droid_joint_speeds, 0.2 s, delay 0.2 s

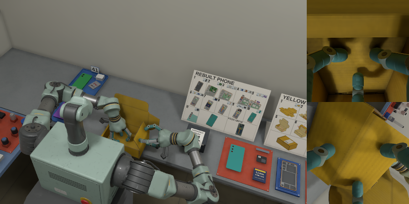R joints 30 44 -37 103 -91 74 95, 436 -99 894, -1 92 -39, 0 39 92, 71, tips 0 -44 147, 37 21 146, -38 22 146. L joints 75 27 -95 108 -130 83 88, 438 35 818, 1 -22 -98, 86 49 -10, 38, tips 0 27 144, 21 -12 144, -26 -15 146. Torso joints 361. Base. Camera -510 -423 2151, 68 21 -71, 35 -93 6

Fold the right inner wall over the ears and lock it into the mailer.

[0.50, -0.07, -0.45, 0.24, -0.74, 0.33, 0.66, 0.49, 0.000, 0.000, 0.000, 0.000, 0.000, 0.000, 0.000, 0.000, 0.000, 0.00, 0.00, 0.00, 0.00, 0.00, 0.00, 0.00, 0.69, 0.000, 0.000, 0.000, 0.000, 0.000, 0.000, 0.000, 0.000, 0.000, 0.000, 0.000, 0.000, 0.00]
